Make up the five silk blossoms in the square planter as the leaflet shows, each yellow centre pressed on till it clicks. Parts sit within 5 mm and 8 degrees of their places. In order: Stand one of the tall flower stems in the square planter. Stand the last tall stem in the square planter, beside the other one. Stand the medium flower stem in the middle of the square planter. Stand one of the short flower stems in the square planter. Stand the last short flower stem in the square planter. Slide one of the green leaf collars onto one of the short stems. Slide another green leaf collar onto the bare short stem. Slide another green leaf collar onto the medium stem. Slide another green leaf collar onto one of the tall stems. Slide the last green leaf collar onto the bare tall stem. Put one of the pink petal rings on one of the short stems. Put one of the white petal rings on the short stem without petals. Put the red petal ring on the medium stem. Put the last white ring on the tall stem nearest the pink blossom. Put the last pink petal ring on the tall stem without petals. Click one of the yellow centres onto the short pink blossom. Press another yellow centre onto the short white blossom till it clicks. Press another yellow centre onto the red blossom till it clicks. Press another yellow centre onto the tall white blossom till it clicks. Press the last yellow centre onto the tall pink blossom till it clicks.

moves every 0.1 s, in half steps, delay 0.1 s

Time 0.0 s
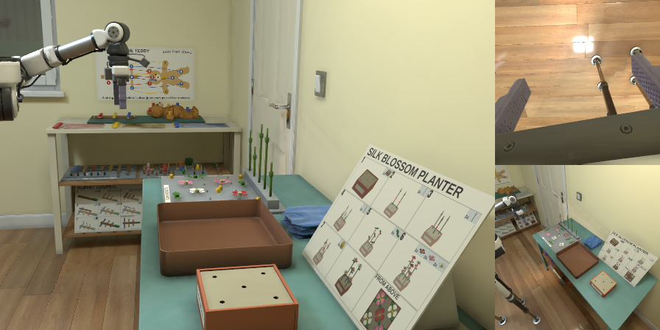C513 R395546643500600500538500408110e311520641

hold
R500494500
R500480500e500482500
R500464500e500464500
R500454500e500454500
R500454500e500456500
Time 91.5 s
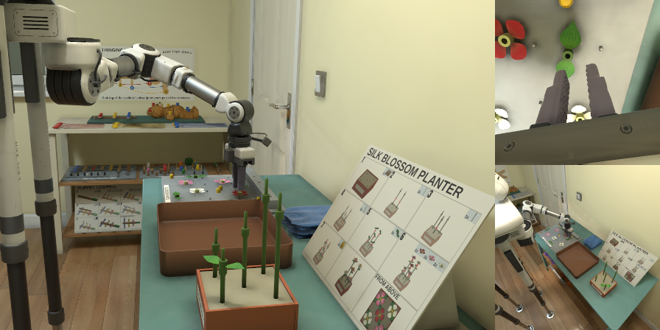C513 R494601600500600499546499411020e418508633

hold
hold
R502500499
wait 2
R500508500500502500500
R500516500502504499500
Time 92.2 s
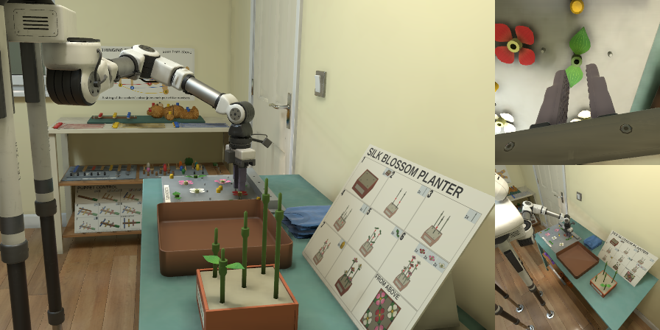C513 R495602602500600500546500411020e417509633

R503526501502504499500
R503530501500504500500
R501532502
R498526501500502500500
R499518498
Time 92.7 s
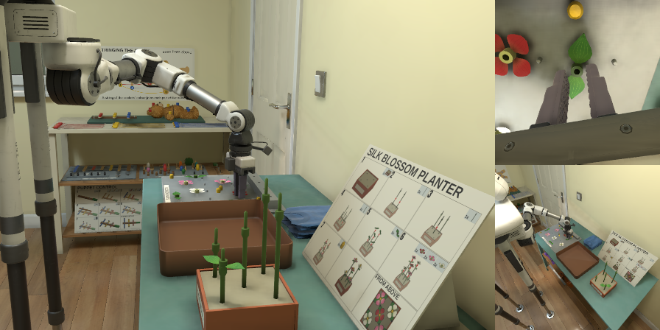C513 R495609602500600500543500410020e419513633

R500512500500500500487
R500508500
hold
R500504500
hold
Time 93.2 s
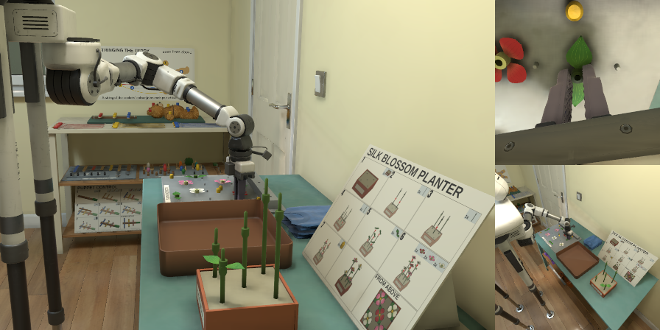C513 R495612602500600500543500410013e420515633

hold
R501502502500500500495
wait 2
R500492500
R500478500
R502458495
R501450488
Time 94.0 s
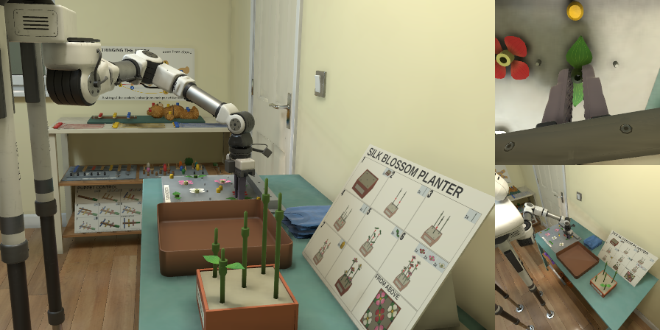C513 R495609602500600500543500410012e419513633

R500454487
R500466487
R500482491
hold
hold
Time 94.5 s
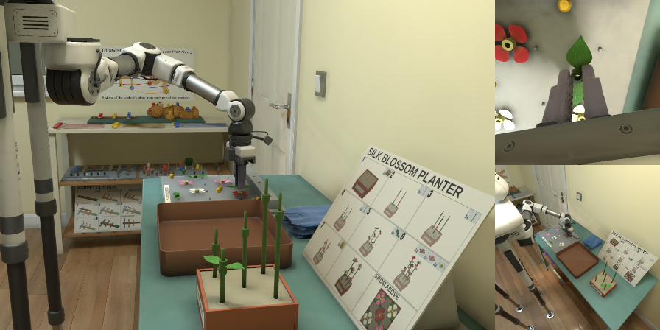C513 R495600599500600500543500410012e418507632

hold
R499490485500496500500
R498478465500494500500
R496468441500490500500
R496462423501486502500
R495460412501484502500
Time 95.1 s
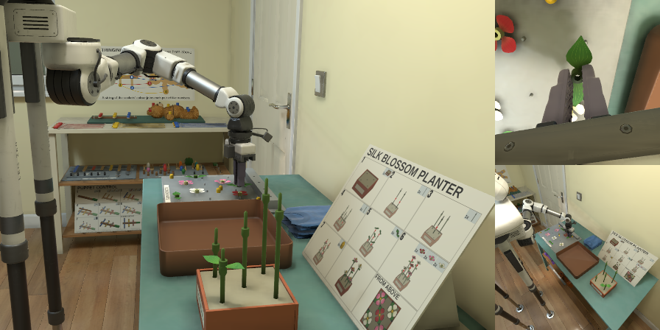C513 R495596592500600500547500412012e420504632

R495460408500482500500
R493462404500482500500
R492466403498482501500
R492468398498482501500
R493470395500482500500
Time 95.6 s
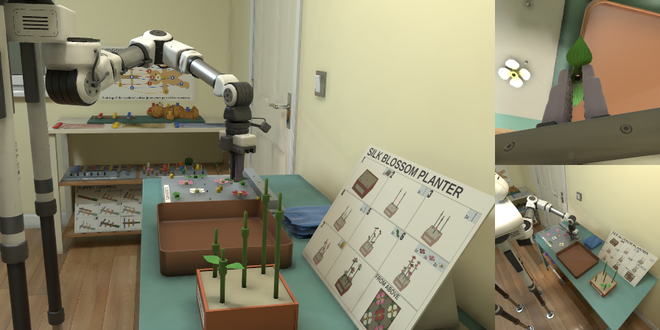C513 R493585567499600501561501421012e431497625

R493472395500482500500
R493474395498482501500
R494476393498482501500
R494478393500482500500
R494480393500482500500e568518444
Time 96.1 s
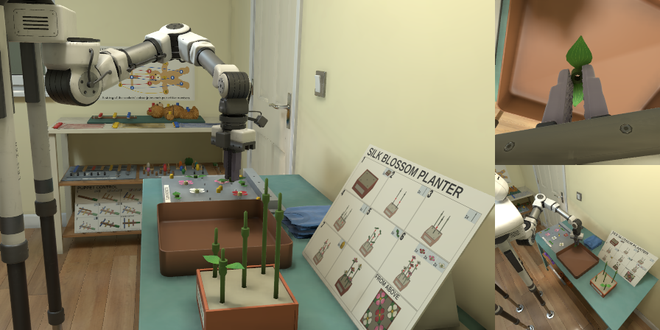C513 R491578539499600501573501432012e448493613

R492480394500480500500e567528443
R492484394500480500500e564510428
R493486391500482500500
R493488391499482498500
R494490393497482499500
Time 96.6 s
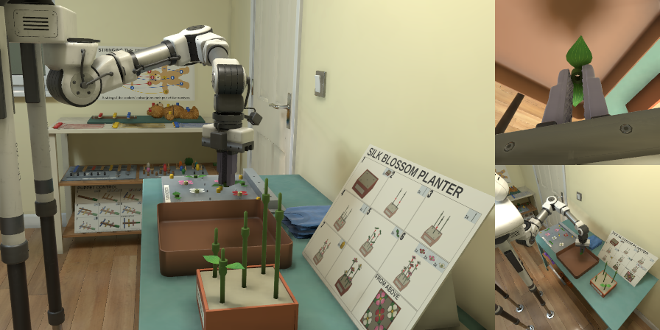C513 R489573510498600502584502446012e466494593

R491492392498482501500
R491496392500482500500
R493500391500482500500
R494502393499482498500
R493506400499482498500
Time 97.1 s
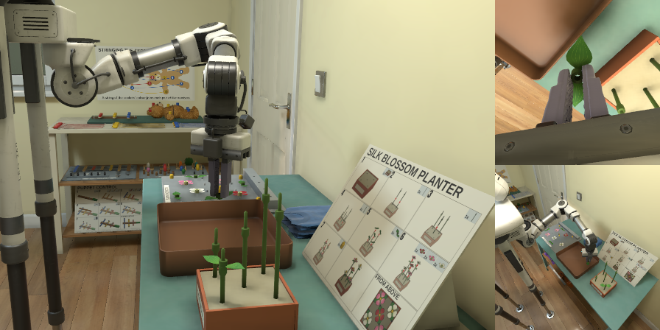C513 R486571480498600502592503462012e477494567

R494510411497486499500
R496512432498492501500
R497510456
R498506479
R498502492
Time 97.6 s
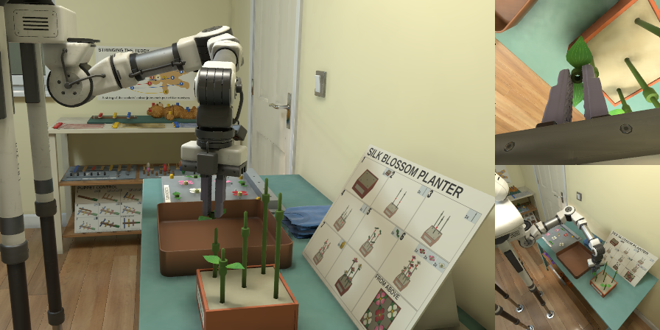C513 R485574459498600501596503472012e481497547

hold
hold
R504502491499500498500
R508502480
R509502475499500498500
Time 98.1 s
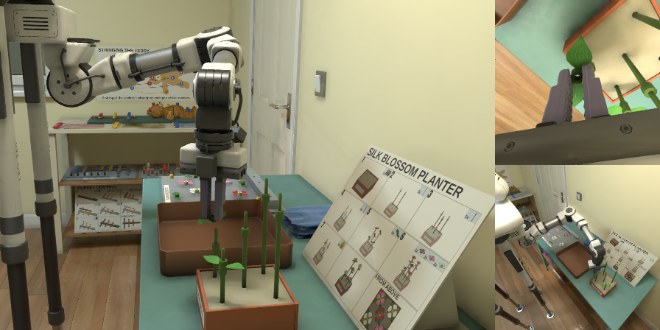C513 R485574457499600501596502472012e481498545

R509504475497498499500
R509502482
R504502491
R503504496
R499506498
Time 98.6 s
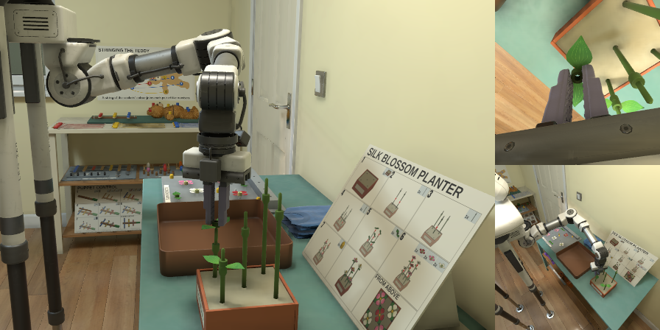C513 R487575452499600500596501473012e481499541

R500508500
R500510500
R500508500
hold
hold
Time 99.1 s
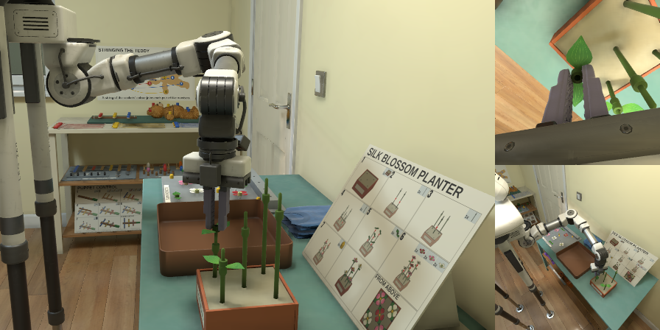C513 R487577452499600499596501473012e481500541

hold
R500506500
R500510500
R500516500
R498520501
R498520501
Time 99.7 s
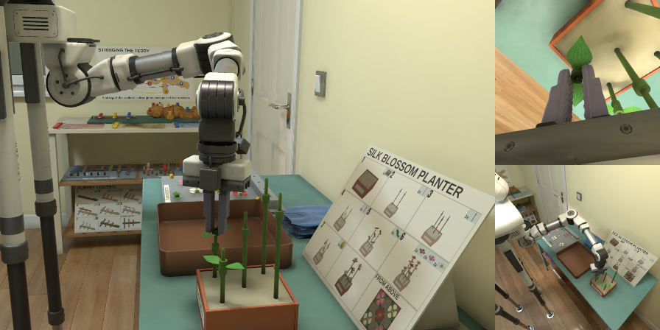C513 R487579452499600500596501473012e481501540

R499516498499500498514
R501510497500500500508
R500506500
R501502502500500500500
hold
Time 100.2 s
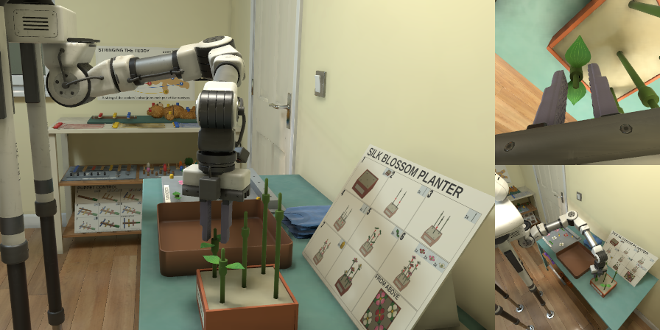C513 R487583452499600500596501473020e482503540

R500500500
hold
hold
hold
R500480500
R498462501
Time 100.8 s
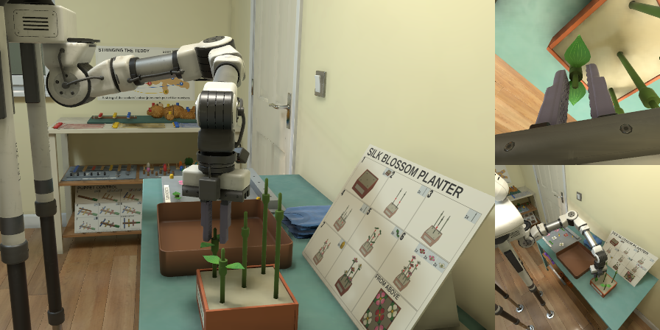C513 R487582452499600500596501473020e482503540

R499458507
R500464518
R496480545
R494494571
R493504594500498500500
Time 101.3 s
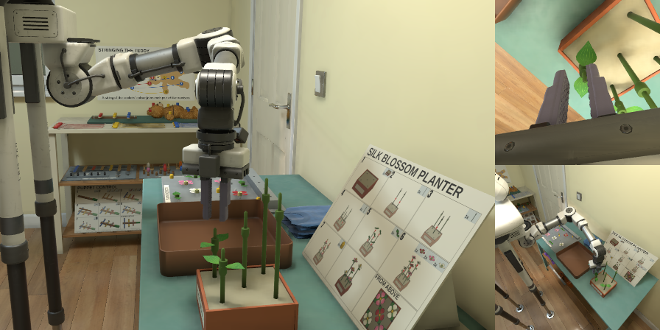C513 R486574459499600499596500473020e481498546

R490510607
R489512609501496502500
R488514610
R487516608502498499500
R487518608502498499500
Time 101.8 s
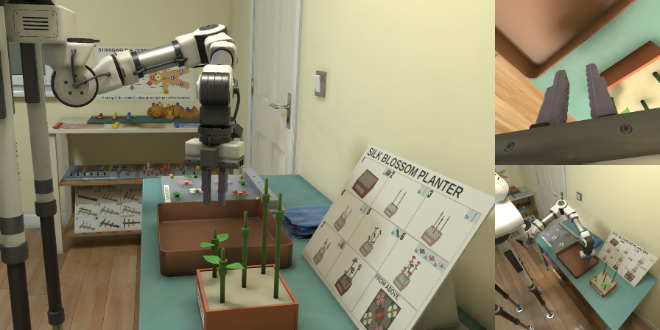C513 R484577488499600499597500475020e476495572

R485520609
R485520609501498502500
R484520608501496502500
R484520608
R481520607e425492582
